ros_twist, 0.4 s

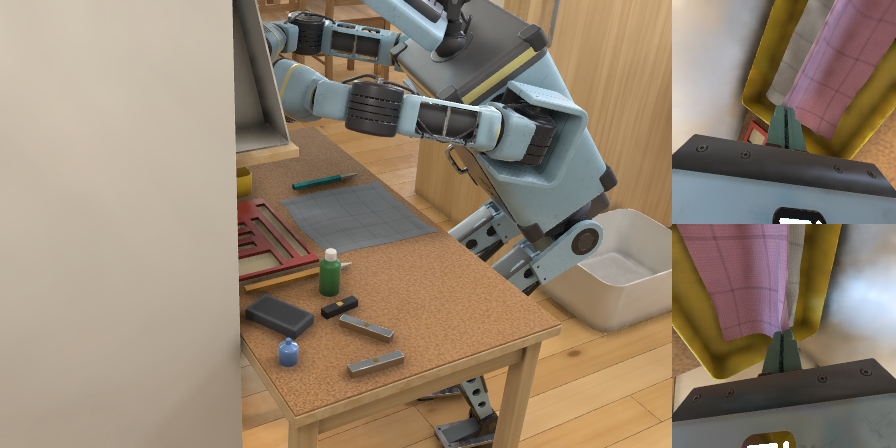R 742 -202 79, 58 -4 -81, 76 40 52, 2. L 695 1 79, 57 0 -82, -75 -40 -52, 2. Base. Camera 845 1503 796, -25 -83 -50, -96 26 4

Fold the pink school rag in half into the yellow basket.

right_twist: {linear: {x: 0.053, y: 0.011, z: -0.055}, angular: {x: 0.00, y: 0.00, z: 0.00}}
right_gripper: {position: 0.000}
left_twist: {linear: {x: 0.052, y: 0.013, z: -0.053}, angular: {x: 0.00, y: 0.00, z: 0.00}}
left_gripper: {position: 0.000}
cmd_vel: {linear: {x: 0.000, y: 0.000}, angular: {z: 0.000}}
